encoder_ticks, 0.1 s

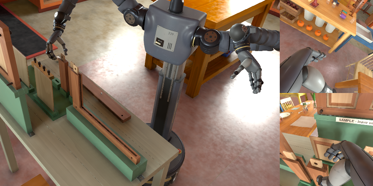R joints -6 128 -48 107 50 34 101, 416 -478 272, 16 59 -79, 97 -26 1, 53, tips 15 13 124, 21 81 125, 4 81 125, -13 81 122, -28 84 109. L joints 54 111 -18 137 75 -97 161, 374 471 515, 84 5 -54, 25 -92 31, 96, tips 15 12 123, 21 -106 124, 4 -106 125, -13 -107 122, -28 -104 102. Torso joints 837. Base. Camera 1399 510 1194, -69 -33 -65, -51 86 10
1974,3502,1500,3261,2612,2433,3193,53,15,13,124,21,81,125,4,81,125,-13,81,122,-28,84,109,2662,3314,1845,3611,2903,942,3882,96,15,12,123,21,-106,124,4,-106,125,-13,-107,122,-28,-104,102,837,0,0,2048

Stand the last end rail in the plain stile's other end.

1974,3498,1501,3260,2612,2431,3190,46,15,18,124,21,76,125,4,76,125,-13,76,122,-28,79,109,2661,3314,1845,3611,2903,942,3882,96,15,12,123,21,-106,124,4,-106,125,-13,-107,122,-28,-104,102,837,0,0,2048
